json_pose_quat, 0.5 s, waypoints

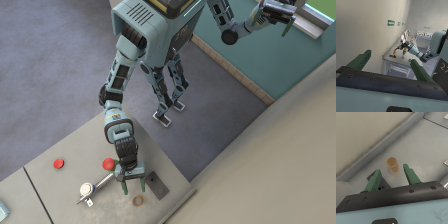R 340 -707 125, 52 -50 -69, -70 -71 -1, 61. L 413 82 432, 7 -100 -7, -99 -6 -9, 110. Base. Camera 443 -631 941, -23 33 -92, 80 60 1
{"right": {"position": [0.340, -0.707, 0.125], "rotation": [0.146, 0.850, -0.349, 0.365], "gripper": 0.061}, "left": {"position": [0.413, 0.082, 0.432], "rotation": [0.443, 0.511, -0.523, 0.519], "gripper": 0.110}, "base": [0.000, 0.000, 0.000]}

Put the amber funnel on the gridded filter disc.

{"right": {"position": [0.365, -0.730, 0.102]}}
